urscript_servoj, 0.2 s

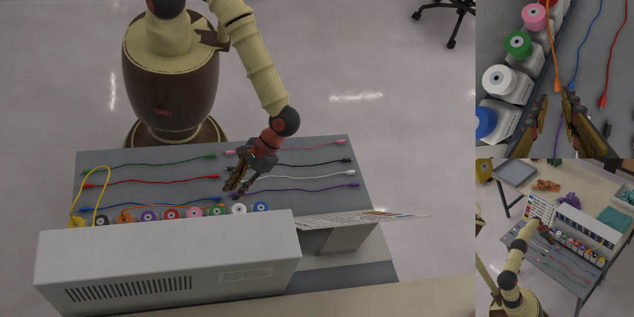R joints -40 7 73 43 -33 62 -69, 592 305 802, 29 -38 -88, -80 -60 -1, 24. Torso joints 88. Base. Camera 1243 291 1904, -57 1 -82, -10 99 8
servoj([-0.7047, 0.1287, 1.2681, 0.7480, -0.5674, 1.0886, -1.2111])
rq_move(208)
set_torso([0.088])
set_base([0.000, 0.000, 0.0000])

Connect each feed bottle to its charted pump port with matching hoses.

servoj([-0.6880, 0.1410, 1.2741, 0.7465, -0.5938, 1.0789, -1.1985])
rq_move(203)
set_base([0.000, 0.000, 0.0002])
